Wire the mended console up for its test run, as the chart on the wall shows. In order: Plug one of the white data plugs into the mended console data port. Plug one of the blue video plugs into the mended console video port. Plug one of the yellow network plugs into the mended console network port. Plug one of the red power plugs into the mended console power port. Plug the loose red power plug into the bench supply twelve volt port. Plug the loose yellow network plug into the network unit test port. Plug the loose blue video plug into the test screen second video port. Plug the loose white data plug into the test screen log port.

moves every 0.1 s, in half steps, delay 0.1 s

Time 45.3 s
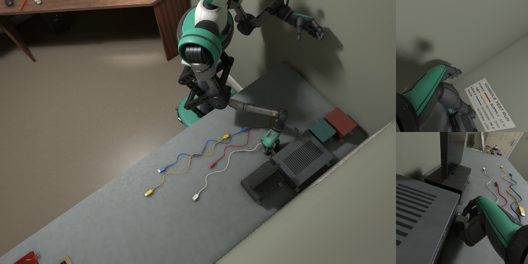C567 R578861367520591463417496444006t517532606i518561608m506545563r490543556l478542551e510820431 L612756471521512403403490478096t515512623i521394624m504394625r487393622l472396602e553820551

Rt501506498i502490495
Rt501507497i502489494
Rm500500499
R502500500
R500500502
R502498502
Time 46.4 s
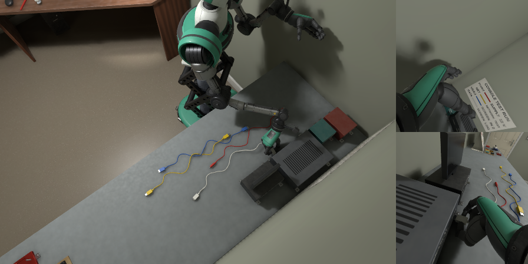C567 R578860368520591463417496444006t518532606i518561608m506545562r490543556l478542551e510820431 L612756470521512403403490478096t515512623i521394624m504394625r487393622l472396602e553820551

R504498500
R502498500
R502500498
R502502496
R504500494
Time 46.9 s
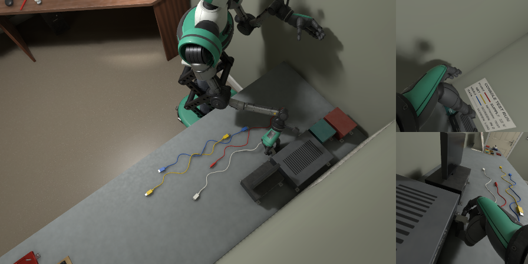C567 R578860367520591463417496444005t518532607i519561609m506545562r490543556l478542551e510820431 L612756470521512403403490478096t515512623i521394624m504394625r487393622l472396602e553820551

hold
hold
hold
R502502498
R500504500
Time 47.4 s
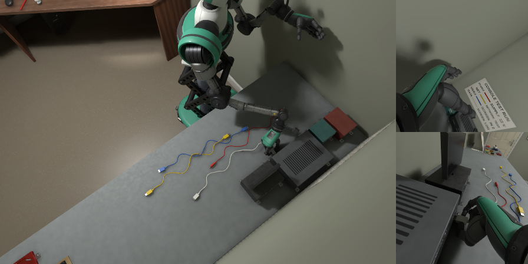C567 R578860367520591463417496444005t517532606i519561609m506545562r490543556l478542551e510820431 L612756471521512403403490478096t515512623i521394624m504394625r487393622l472396602e553820551

R498506500
R498506498e495500492
R498508496
R498508496
hold
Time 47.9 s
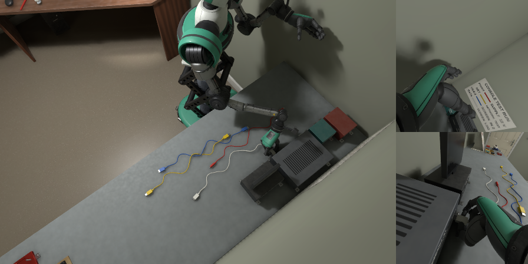C567 R577861367521590463417496444005t517532606i519561609m506545562r490543556l478542551e509820430 L612756471521512403403490478096t515512623i521394624m504394625r487393622l472396602e553820551

R502502500
R502500500
R504498498
R504498496
hold
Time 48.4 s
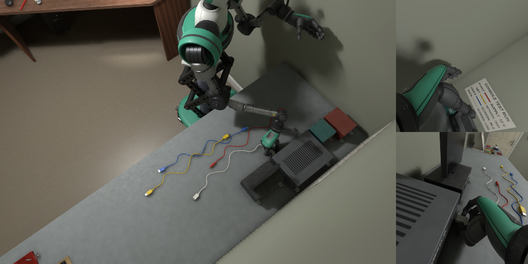C567 R577862367521591463417496444005t517532606i519560609m506545562r490543556l478542551e509820430 L612756470521512403403490478096t515512623i521394624m504394625r487393622l472396602e553820551

hold
hold
hold
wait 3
R502498500
R502496502
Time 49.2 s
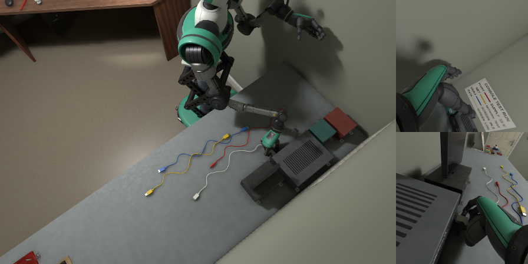C567 R577861367521591463417496444005t517533606i519560609m506545562r490543556l478542551e510820430 L612756471521512403403490478096t515512623i521394624m504394625r487393622l472396602e553820551

R502496500
R504496498
hold
hold
hold
